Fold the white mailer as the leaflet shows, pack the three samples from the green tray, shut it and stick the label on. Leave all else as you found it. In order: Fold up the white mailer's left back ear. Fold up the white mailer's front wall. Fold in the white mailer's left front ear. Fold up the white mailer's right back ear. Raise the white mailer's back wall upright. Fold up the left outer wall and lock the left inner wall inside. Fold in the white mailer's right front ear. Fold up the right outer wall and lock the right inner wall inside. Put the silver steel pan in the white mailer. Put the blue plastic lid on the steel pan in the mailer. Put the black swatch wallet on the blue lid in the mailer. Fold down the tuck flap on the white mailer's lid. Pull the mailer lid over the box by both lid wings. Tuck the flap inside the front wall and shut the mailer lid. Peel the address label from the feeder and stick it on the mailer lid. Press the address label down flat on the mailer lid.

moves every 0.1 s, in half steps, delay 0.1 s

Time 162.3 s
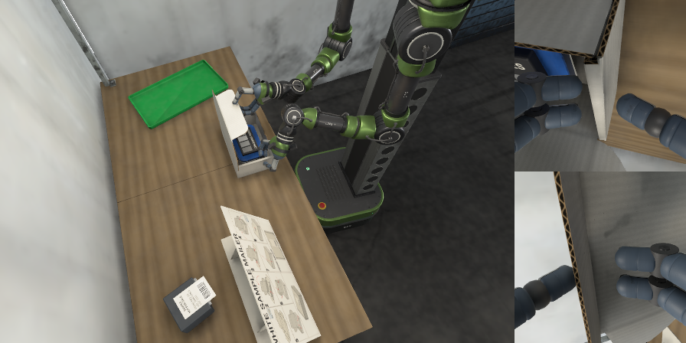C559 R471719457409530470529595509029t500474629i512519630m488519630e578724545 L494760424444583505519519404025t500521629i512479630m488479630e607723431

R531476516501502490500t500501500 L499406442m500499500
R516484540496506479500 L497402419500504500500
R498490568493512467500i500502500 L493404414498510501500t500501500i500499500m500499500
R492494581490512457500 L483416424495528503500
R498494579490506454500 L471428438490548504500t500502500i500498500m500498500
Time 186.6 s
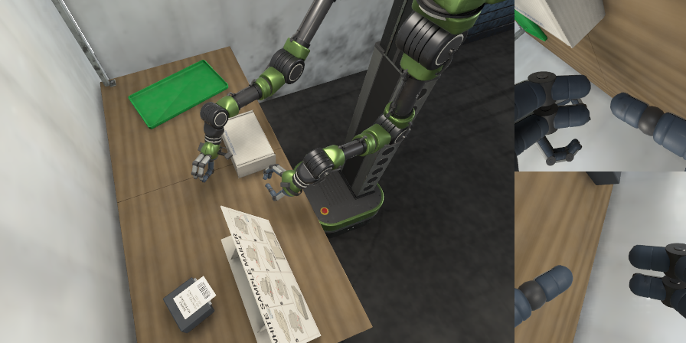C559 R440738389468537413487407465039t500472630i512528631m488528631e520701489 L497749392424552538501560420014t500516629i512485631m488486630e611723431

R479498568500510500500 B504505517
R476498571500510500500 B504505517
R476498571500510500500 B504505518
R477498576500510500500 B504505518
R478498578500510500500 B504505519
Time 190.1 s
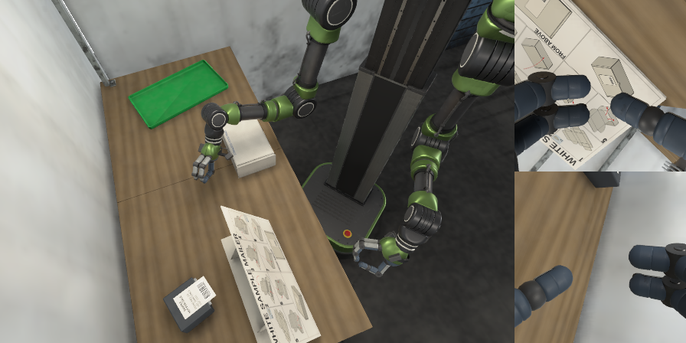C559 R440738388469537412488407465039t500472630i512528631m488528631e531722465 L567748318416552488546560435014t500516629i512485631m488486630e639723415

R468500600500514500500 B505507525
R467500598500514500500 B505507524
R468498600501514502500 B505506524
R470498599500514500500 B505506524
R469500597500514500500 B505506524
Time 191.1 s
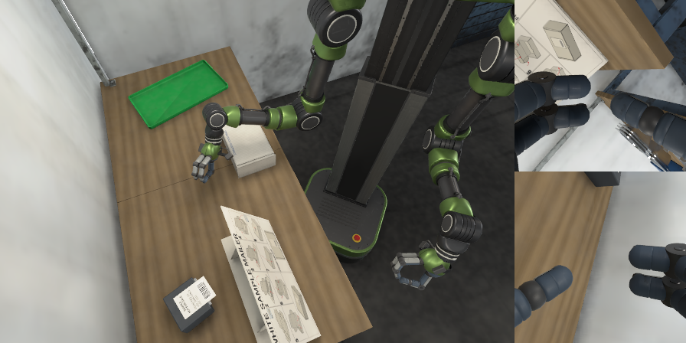C559 R440738388469537413488407465039t500472630i512528631m488528631e536723450 L595748306419552473557560444014t500516629i512485631m488486630e649723413

R473498588500512500500 B505506521
R473498585500512500500 B504506521
R474500583500512500500 B504506520
R476498581500512500500 B504505519
R476498579500510500500 B504505519
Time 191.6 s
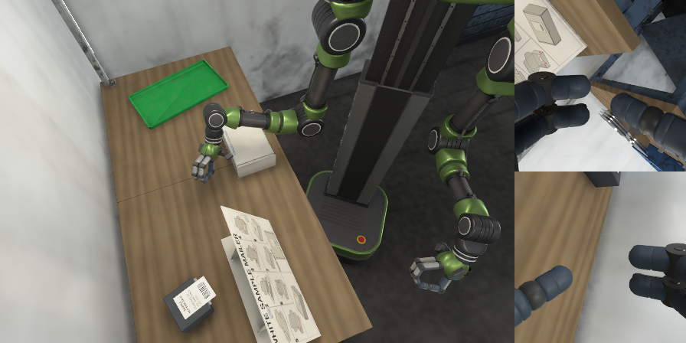C559 R440738388469537413487407465039t500472630i512528631m488528631e538723443 L608748302421552467561560449014t500516629i512485631m488486630e653723413

R475498577500510500500 B504505519
R477498576500510500500 B504505518
R479498572500510500500 B504504517
R480500569500510500500 B504504517
R479500568500510500500 B504504516
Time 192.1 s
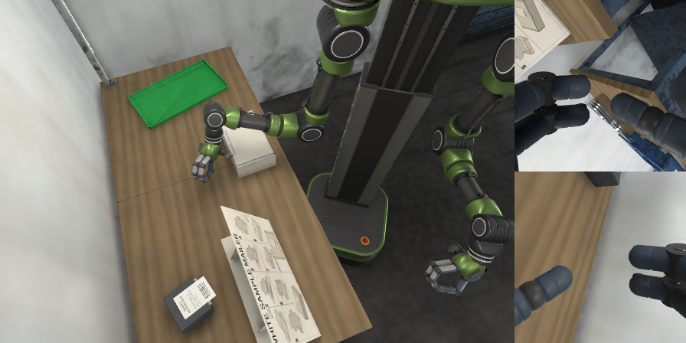C559 R440738388469537413487407465039t500472630i512528631m488528631e538723436 L619748299424552462565560453014t500516629i512485631m488486630e657723414

R479500565500510500500 B503505515
R482498561501508502500 B503504514
R483498560501508502500 B503504514
R484498557500508500500 B503504514
R484498553500508500500 B503504513
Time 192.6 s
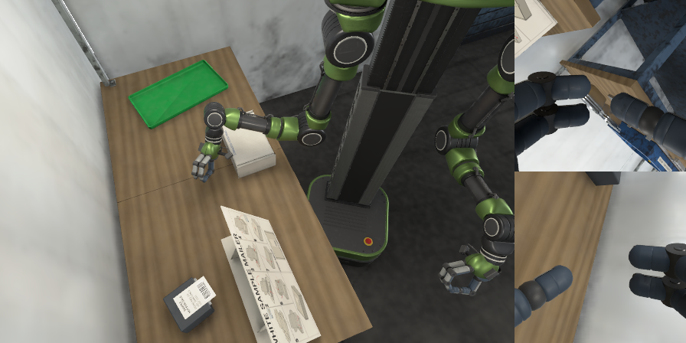C559 R440738389468537413488407465039t500472630i512528631m488528631e539723431 L629748298426552458567560457014t500516629i512485631m488486630e660723414

R484498550 B503503512
R485498547500506500500 B502502511
R487498543500506500500 B502502510
R489498542500506500500 B502503509
R489498540500506500500 B502503509
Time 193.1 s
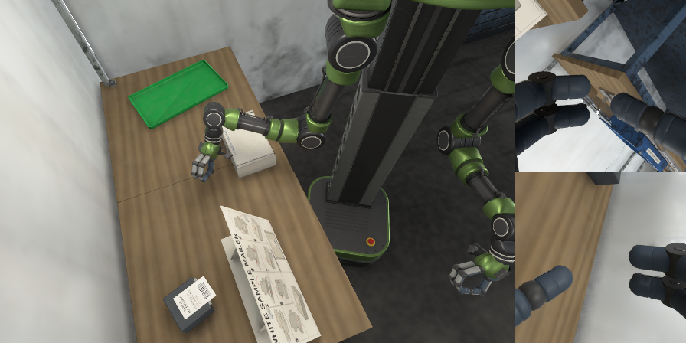C559 R439738389468537413487407465039t500472630i512528631m488528631e538722428 L636748297428552455569560460014t500516629i512485631m488486630e662723415

R492498536 B502502508
R491498531500504500500 B502502507
R490498530500504500500 B501502506
R493498526 B501502506
R495498522 B501501505
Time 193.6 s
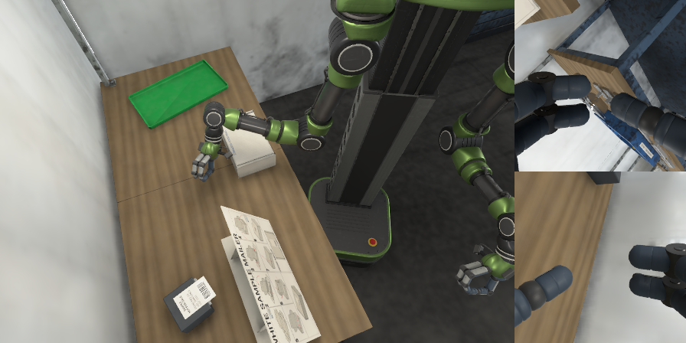C559 R439738390468537413487407465039t500472630i512528631m488528631e538722426 L641749297429552453570560462014t500516629i512485631m488486630e664723415

R496498519500502500500 B501501504
R496500517 B501501503
R499500513500502500500 B500501502
R499498510 B500500502
hold
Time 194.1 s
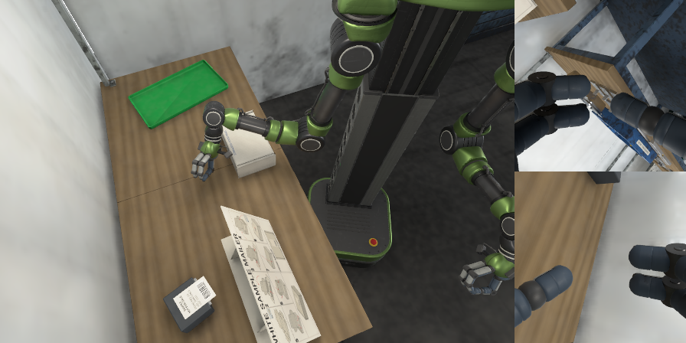C559 R439738390468537413487407465039t500472630i512528631m488528631e538722425 L643749297430552452571560463014t500516629i512485631m488486630e665723415

hold
hold
hold
R492500460512480500500
R482502419521460499500
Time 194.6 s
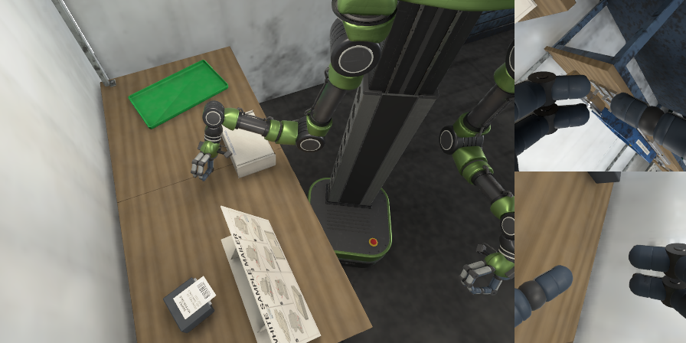C559 R439738390468538413487407465039t500472630i512528631m488528631e538722425 L643748297430552452571560463014t500516629i512485631m488486630e665723415

R472502383529444498500
R469504371534440498500
R471502367534440498500
R475502369532442499500
R486500376528452499500
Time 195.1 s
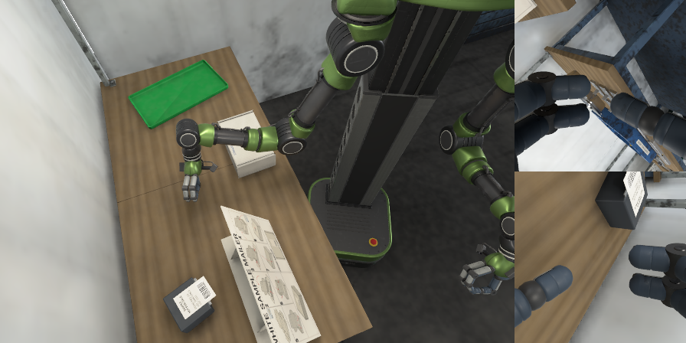C559 R434740368501555416503417445039t500472630i512528631m488528631e519716418 L643748297430553452571560463014t500516629i512485631m488486630e665723415

R498500383521462499500
R511500394
R521502402506488501500
R528502409
R530502413
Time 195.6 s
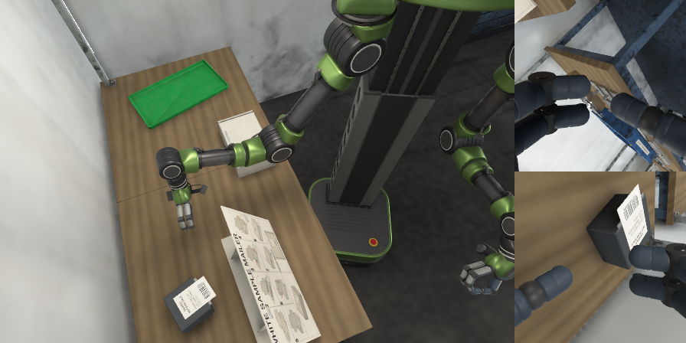C559 R435741345518564425515423438039t500472630i512528631m488528631e507708406 L643748297430552452571560463014t500516629i512485631m488486630e665723415

R530502420
R531502426
R532502430
R531502436
R522500453
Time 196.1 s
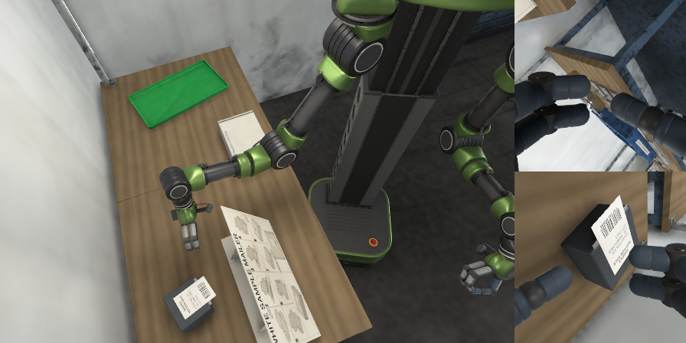C559 R441742330518564426515423438039t500472630i512528631m488528631e509708400 L643748297430552452571560463014t500516629i512485631m488486630e665723415

R515500474
hold
hold
hold
hold
hold
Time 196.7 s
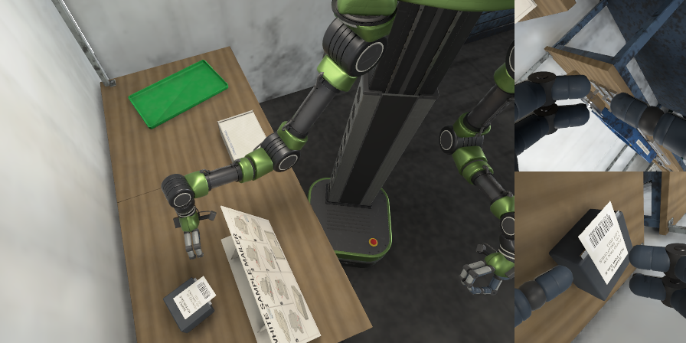C559 R443742325518564425515423438039t500472630i512528631m488528631e510708397 L643748297430552452571560463014t500516629i512485631m488486630e665723415

R504496500
hold
R506496501
hold
hold
hold
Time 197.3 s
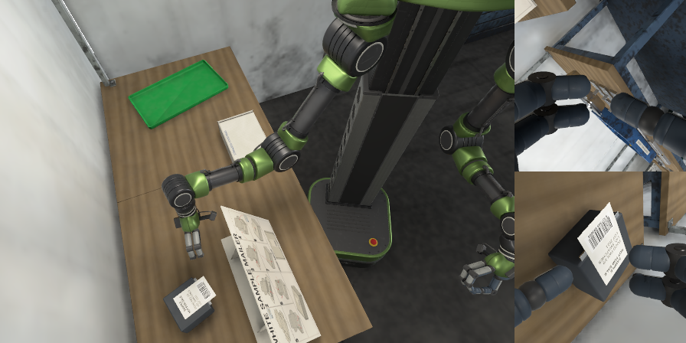C559 R443742325518564425515423438039t500472630i512528631m488528631e510708397 L643748297430552452571560463014t500516629i512485631m488486630e665723415

R497540483477502493500
R494580464453502489500
R495604451434502485500i500499500m500499500
R498596447428502484500i500499500m500499500
R503572448440504488500t500504498i500497499m500497499
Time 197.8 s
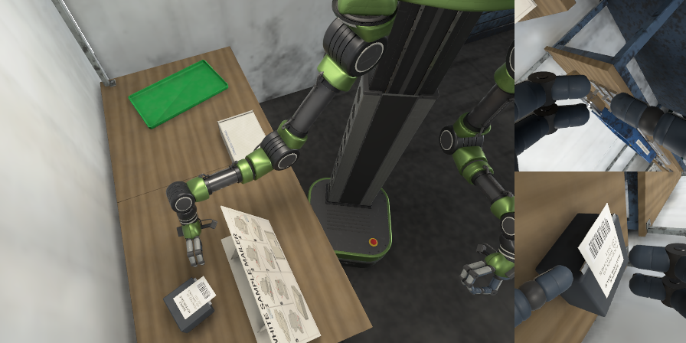C559 R443753319522544413510410457039t500472630i512527631m488528631e510708399 L643748297430552452571560463014t500516629i512485631m488486630e665723415

R508546448457504492500t500503500i500497500m500497500
R512526448473504495500t500504498i500497499m500497499
R513512449t500508497i500494498m500494498
R512506462t500501500i500499500m500499500
Rt500506498i500495499m500495499
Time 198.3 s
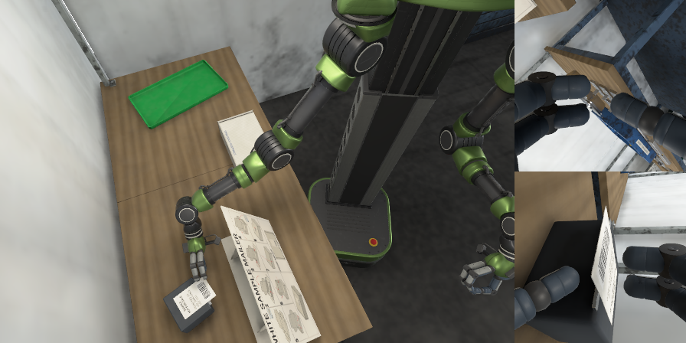C559 R444761308522520405505402481027t500478627i512522629m488523629e505704396 L643748297430552452571560463014t500516629i512485631m488486630e665723415

Rt500499503i500499502m500499502
Rt500504500i500497500m500497500
Rt500498502i500501501m500501501
Rt500501501i500498500m500498500
Rt500501500
Rt500501501
Rt500504498i500497499m500497499
Rt500502501i500497501m500497501
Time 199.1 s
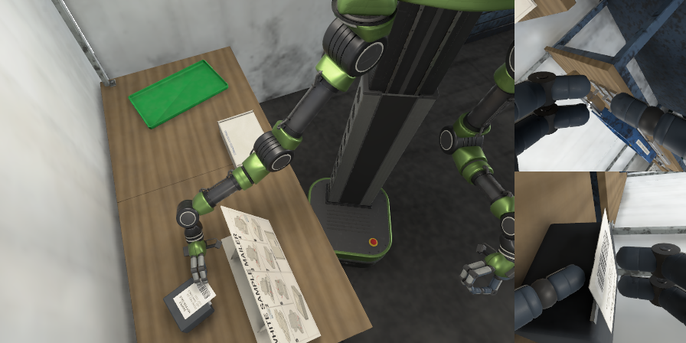C559 R445761306522519404504402481021t500481629i512519630m488519630e505703395 L643748297430552452571560463014t500516629i512485631m488486630e665723415

Rt500503499i500498500m500498500
Rt500508496i500494498m500494498
Rt500502499i500498499m500498499
Rt500501502i500497501m500497501
Rt500500501i500499500m500499500
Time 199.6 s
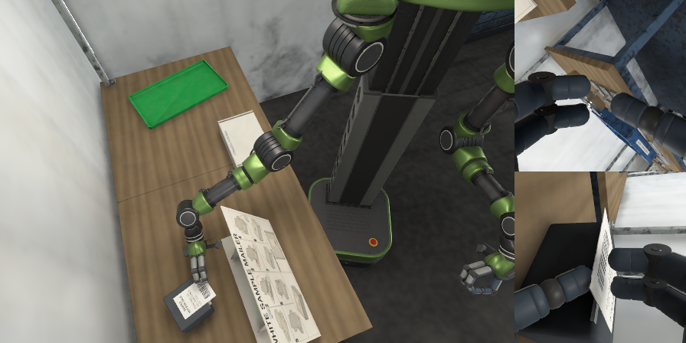C559 R445761306522519404504402481010t500487627i512514629m488514629e505703395 L643748297430552452571560463014t500516629i512485631m488486630e665723415

Rt500499502i500499501m500499501
Rt500503498i500497499m500497499
Rt500502501i500497501m500497501
Rt500503498i500498499m500498499
Rt500500502i500499501m500499501
Rt500503499i500497499m500497499
Rt500501502i500498501m500498501
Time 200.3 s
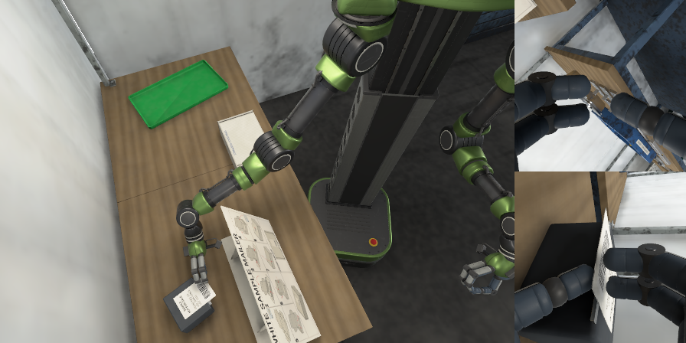C559 R445761306522519404504402481005t500488628i512511630m488511630e505703395 L643748297430552452571560463014t500516629i512485631m488486630e665723415

Rt500504501i500496501m500496501
Rt500504501i500496501m500496501
Rt500505500i500495500m500495500
Rt500506496i500495497m500495497
Rt500512490i500491493m500491493
